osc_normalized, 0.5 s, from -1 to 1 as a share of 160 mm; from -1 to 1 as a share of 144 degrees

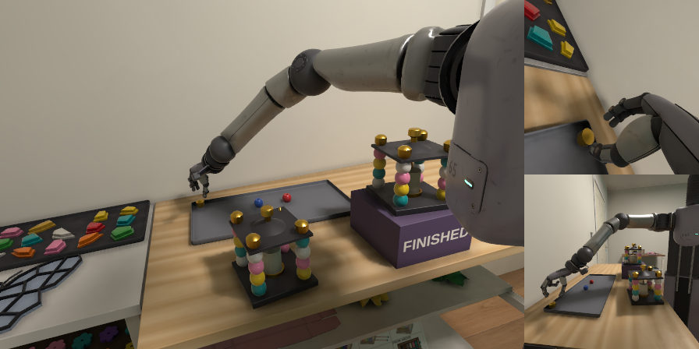R 640 -459 882, 19 -14 -97, 80 -55 23, 34, tips 12 16 104, 20 63 105, 5 63 106, -8 34 56. Base. Camera 255 316 1239, 22 -91 -36, -98 -20 -9

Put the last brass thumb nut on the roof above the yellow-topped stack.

[0.033, -0.026, -0.079, 0.000, -0.003, 0.000, 0.19, 0.000, 0.000, 0.000, 0.000, -0.007, 0.000, 0.000, -0.007, 0.000, 0.000, 0.000, 0.000, 0.000, 0.000, 0.000]
